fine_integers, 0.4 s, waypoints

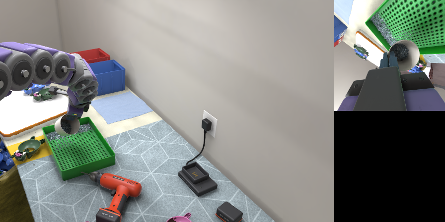R 644 461 137, 9 59 -80, -63 -59 -50, 7. Base. Camera 52 -476 797, 68 53 -51, 64 -77 4
64445,46142,13735,-23515,8824,1673,671,0,0,0

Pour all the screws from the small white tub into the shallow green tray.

64837,44596,12915,-20722,9238,2601,0,-2,65,0
